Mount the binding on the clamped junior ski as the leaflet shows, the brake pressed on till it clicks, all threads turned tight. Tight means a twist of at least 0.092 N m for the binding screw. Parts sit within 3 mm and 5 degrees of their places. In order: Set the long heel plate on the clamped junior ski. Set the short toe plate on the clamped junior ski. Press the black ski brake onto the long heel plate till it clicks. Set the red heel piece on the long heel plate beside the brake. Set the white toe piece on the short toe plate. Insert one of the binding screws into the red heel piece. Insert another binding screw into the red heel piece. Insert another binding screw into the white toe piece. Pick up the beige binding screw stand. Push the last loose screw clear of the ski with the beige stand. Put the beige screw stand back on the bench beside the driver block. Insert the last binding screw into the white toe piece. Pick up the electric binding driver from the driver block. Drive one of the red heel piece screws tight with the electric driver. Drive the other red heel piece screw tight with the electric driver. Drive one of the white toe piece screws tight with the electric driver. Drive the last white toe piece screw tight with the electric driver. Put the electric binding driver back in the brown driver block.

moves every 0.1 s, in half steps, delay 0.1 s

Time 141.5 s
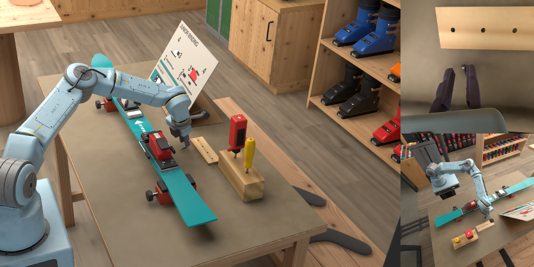C533 R503763632520597515560500420021e419688599

R500510500
R500506500
R500506500
R500506500
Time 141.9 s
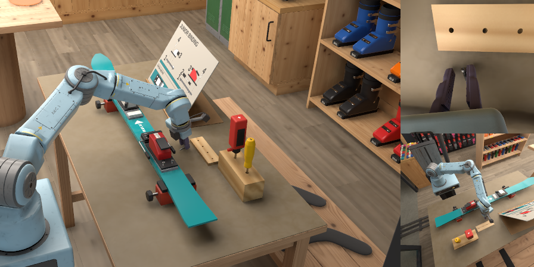C533 R503765632520597515560500420021e419689599

R500506500
R500504500
hold
hold
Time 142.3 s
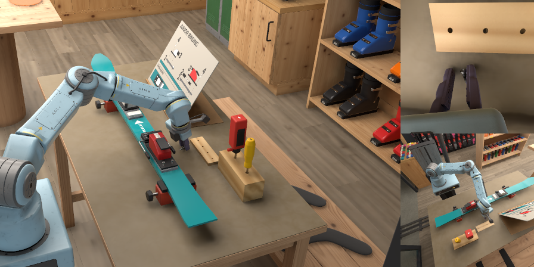C533 R503766632520597516560500420021e419689599

R500502500
R500504500
R500506500
R500500500
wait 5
R502498499
R502498499500500497500
